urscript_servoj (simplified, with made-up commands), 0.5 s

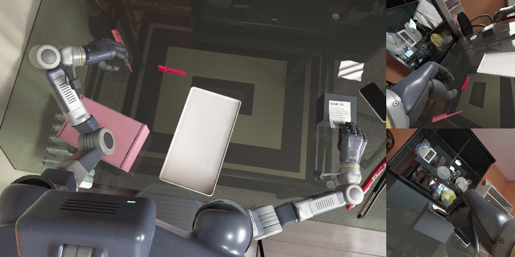R joints 77 35 -15 48 104 -65 -100, 468 -629 847, 81 -3 -59, 59 -1 81, 0, tips 15 41 124, 21 52 125, 4 54 124, -12 50 121, -27 50 109. L joints -3 46 25 90 38 -111 -48, 545 151 993, 12 -29 -95, -58 76 -31, 20, tips 15 -29 125, 21 -64 126, 4 -65 125, -13 -65 122, -27 -67 109. Torso joints 543. Base. Camera 109 -151 1919, 26 4 -96, 13 -99 -1
right: servoj([1.3493, 0.6029, -0.2555, 0.8301, 1.8073, -1.1357, -1.7534])
right: rq_move(255)
right: set_thumb([0.015, 0.041, 0.124])
right: set_index([0.021, 0.052, 0.125])
right: set_middle([0.004, 0.054, 0.124])
right: set_ring([-0.012, 0.050, 0.121])
right: set_little([-0.027, 0.050, 0.109])
left: servoj([-0.0476, 0.8094, 0.4293, 1.5718, 0.6609, -1.9334, -0.8408])
left: rq_move(201)
left: set_thumb([0.015, -0.029, 0.125])
left: set_index([0.021, -0.064, 0.126])
left: set_middle([0.004, -0.065, 0.125])
left: set_ring([-0.013, -0.065, 0.122])
left: set_little([-0.027, -0.067, 0.109])
set_torso([0.543])
set_base([0.000, 0.000, 0.0000])

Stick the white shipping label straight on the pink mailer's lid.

right: servoj([1.4177, 0.4555, -0.3197, 1.2755, 1.6572, -1.0082, -1.4287])
right: set_thumb([0.016, 0.049, 0.121])
right: set_index([0.020, 0.046, 0.122])
right: set_middle([0.004, 0.053, 0.124])
right: set_ring([-0.012, 0.049, 0.121])
left: servoj([-0.0465, 0.8105, 0.4296, 1.5705, 0.6612, -1.9338, -0.8413])
left: rq_move(200)
left: set_middle([0.004, -0.065, 0.126])
left: set_little([-0.028, -0.067, 0.109])
set_base([0.000, 0.000, -0.0007])
